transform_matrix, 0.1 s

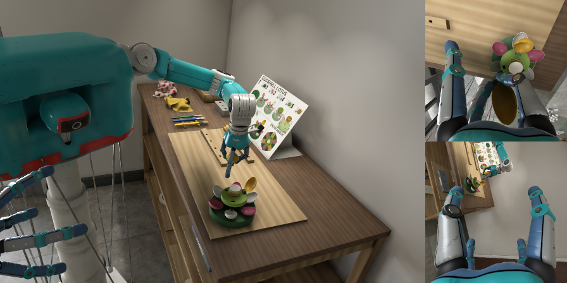R 490 -176 429, -6 97 -24, 92 15 37, 126, tips 0 -73 123, 72 0 123, 0 72 123, -72 0 123. L 351 420 207, -11 11 -99, 88 47 -4, 9, tips 0 10 123, 81 0 120, 0 -13 122, -76 0 122. Base. Camera 863 -262 769, -58 64 -51, 71 70 8
right matrix: -0.393 0.917 -0.064 0.490 0.201 0.153 0.968 -0.176 0.897 0.368 -0.244 0.429; gripper: 0.126; thumb: 0.000 -0.073 0.123; index: 0.072 0.000 0.123; middle: 0.000 0.072 0.123; ring: -0.072 0.000 0.123
left matrix: -0.462 0.880 -0.107 0.351 0.875 0.472 0.108 0.420 0.146 -0.044 -0.988 0.207; gripper: 0.009; thumb: 0.000 0.010 0.123; index: 0.081 0.000 0.120; middle: 0.000 -0.013 0.122; ring: -0.076 0.000 0.122
base: 0.000 0.000 0.000

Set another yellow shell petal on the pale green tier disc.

right matrix: -0.393 0.917 -0.065 0.490 0.199 0.154 0.968 -0.176 0.898 0.368 -0.244 0.429
left matrix: -0.537 0.836 -0.113 0.401 0.833 0.547 0.087 0.383 0.134 -0.047 -0.990 0.197; gripper: 0.000; thumb: 0.000 -0.010 0.109; index: 0.084 0.000 0.117; middle: 0.000 0.013 0.104
